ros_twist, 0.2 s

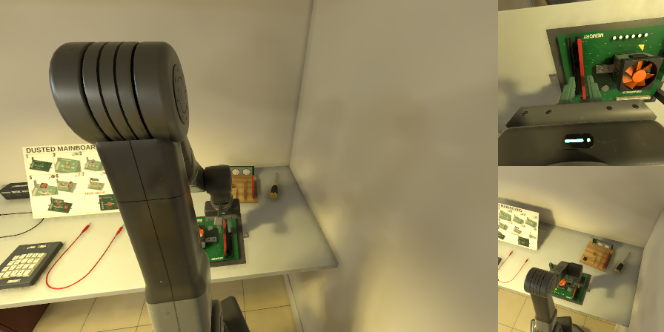R 334 -176 78, 0 0 -100, 37 93 0, 22. Base. Camera -93 -42 651, 72 -39 -57, -48 -88 0

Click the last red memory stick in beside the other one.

twist: {linear: {x: 0.142, y: -0.167, z: 0.067}, angular: {x: 0.00, y: -0.01, z: -0.09}}
gripper: {position: 0.022}
cmd_vel: {linear: {x: 0.000, y: 0.000}, angular: {z: 0.00}}
